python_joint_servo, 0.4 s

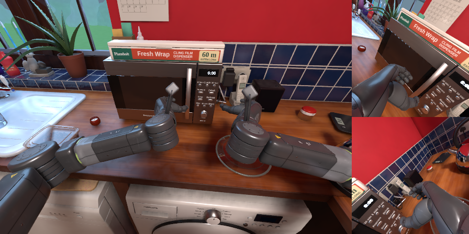R joints 77 45 -74 128 4 -105 163, 541 -200 1117, 92 26 -27, 28 -96 0, 64, tips 15 7 125, 21 86 125, 4 86 125, -12 87 122, -28 89 109. L joints 75 21 -74 110 5 -88 152, 578 -11 1094, 71 -61 -35, -65 -76 0, 48, tips 15 -15 124, 21 -79 125, 4 -79 125, -12 -79 122, -28 -81 109. Torso joints 287. Base. Head 0 34. Camera 104 -1 1392, 80 0 -60, 0 -100 0
right.servo_j([1.340, 0.790, -1.296, 2.236, 0.074, -1.825, 2.838])
right.gripper.move(0.064)
right.move_thumb(0.015, 0.007, 0.125)
right.move_index(0.021, 0.086, 0.125)
right.move_middle(0.004, 0.086, 0.125)
right.move_ring(-0.012, 0.087, 0.122)
right.move_little(-0.028, 0.089, 0.109)
left.servo_j([1.306, 0.370, -1.284, 1.928, 0.082, -1.534, 2.646])
left.gripper.move(0.048)
left.move_thumb(0.015, -0.015, 0.124)
left.move_index(0.021, -0.079, 0.125)
left.move_middle(0.004, -0.079, 0.125)
left.move_ring(-0.012, -0.079, 0.122)
left.move_little(-0.028, -0.081, 0.109)
torso.move(0.287)
base.move(0.000, 0.000, 0.000)
head.move(0.000, 0.600)

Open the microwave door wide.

right.servo_j([1.340, 0.790, -1.296, 2.237, 0.074, -1.826, 2.838])
right.gripper.move(0.063)
right.move_thumb(0.015, 0.008, 0.125)
right.move_index(0.021, 0.087, 0.125)
left.servo_j([1.343, 0.237, -1.288, 1.651, 0.081, -1.395, 2.626])
left.move_thumb(0.015, -0.016, 0.124)
left.move_middle(0.004, -0.078, 0.125)
left.move_ring(-0.013, -0.080, 0.122)
head.move(-0.002, 0.599)
